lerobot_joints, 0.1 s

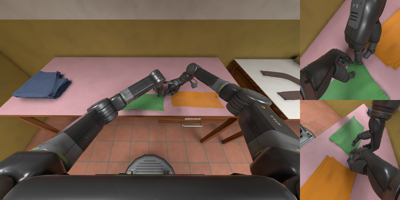R joints 69 29 -76 54 106 -69 -75, 559 -168 848, 0 -5 -100, 0 100 -5, 0, tips 33 78 95, 29 110 121, 5 40 64, -10 37 59, -22 38 55. L joints 58 -1 -63 64 29 -76 43, 557 -68 855, -14 4 -99, -97 21 14, 25, tips 14 -27 124, 21 -67 125, 4 -67 125, -13 -68 122, -28 -70 109. Torso joints 329. Base. Head 0 52. Camera 78 -2 1413, 60 0 -80, 0 -100 0
{"right_j1.pos": 69.0, "right_j2.pos": 28.8, "right_j3.pos": -76.0, "right_j4.pos": 53.6, "right_j5.pos": 105.8, "right_j6.pos": -69.4, "right_j7.pos": -74.8, "right_grip.pos": 0, "right_thumb_x.pos": 33.1, "right_thumb_y.pos": 77.9, "right_thumb_z.pos": 94.7, "right_index_x.pos": 29.0, "right_index_y.pos": 109.6, "right_index_z.pos": 121.1, "right_middle_x.pos": 5.2, "right_middle_y.pos": 40.5, "right_middle_z.pos": 63.8, "right_ring_x.pos": -10.0, "right_ring_y.pos": 37.4, "right_ring_z.pos": 59.0, "right_little_x.pos": -22.0, "right_little_y.pos": 37.6, "right_little_z.pos": 54.8, "left_j1.pos": 58.4, "left_j2.pos": -0.9, "left_j3.pos": -62.8, "left_j4.pos": 64.4, "left_j5.pos": 28.7, "left_j6.pos": -75.5, "left_j7.pos": 43.4, "left_grip.pos": 26, "left_thumb_x.pos": 14.5, "left_thumb_y.pos": -26.9, "left_thumb_z.pos": 124.0, "left_index_x.pos": 20.9, "left_index_y.pos": -67.0, "left_index_z.pos": 125.3, "left_middle_x.pos": 4.1, "left_middle_y.pos": -67.0, "left_middle_z.pos": 124.9, "left_ring_x.pos": -12.6, "left_ring_y.pos": -67.8, "left_ring_z.pos": 121.8, "left_little_x.pos": -27.7, "left_little_y.pos": -69.9, "left_little_z.pos": 109.4, "t1.pos": 328.9, "forward.pos": 0.0, "left.pos": 0.0, "turn_left.pos": 0.0, "pan.pos": 0.0, "tilt.pos": 51.6}

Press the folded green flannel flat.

{"right_j1.pos": 69.0, "right_j2.pos": 28.8, "right_j3.pos": -76.1, "right_j4.pos": 54.1, "right_j5.pos": 105.7, "right_j6.pos": -69.1, "right_j7.pos": -74.4, "right_grip.pos": 0, "right_thumb_x.pos": 33.0, "right_thumb_y.pos": 77.8, "right_thumb_z.pos": 94.7, "right_index_x.pos": 28.8, "right_index_y.pos": 110.3, "right_index_z.pos": 121.1, "right_middle_x.pos": 5.2, "right_middle_y.pos": 40.5, "right_middle_z.pos": 63.7, "right_ring_x.pos": -10.2, "right_ring_y.pos": 37.5, "right_ring_z.pos": 59.2, "right_little_x.pos": -21.7, "right_little_y.pos": 37.6, "right_little_z.pos": 54.7, "left_j1.pos": 58.3, "left_j2.pos": -0.6, "left_j3.pos": -62.8, "left_j4.pos": 64.7, "left_j5.pos": 28.8, "left_j6.pos": -75.5, "left_j7.pos": 43.4, "left_grip.pos": 27, "left_thumb_x.pos": 14.6, "left_thumb_y.pos": -26.6, "left_thumb_z.pos": 124.1, "left_index_x.pos": 20.9, "left_index_y.pos": -67.2, "left_index_z.pos": 125.4, "left_middle_x.pos": 4.1, "left_middle_y.pos": -67.2, "left_middle_z.pos": 125.0, "left_ring_x.pos": -12.7, "left_ring_y.pos": -68.3, "left_ring_z.pos": 121.9, "left_little_x.pos": -27.7, "left_little_y.pos": -69.7, "left_little_z.pos": 109.4, "t1.pos": 328.9, "forward.pos": 0.0, "left.pos": -0.1, "turn_left.pos": 0.0, "pan.pos": 0.1, "tilt.pos": 51.6}
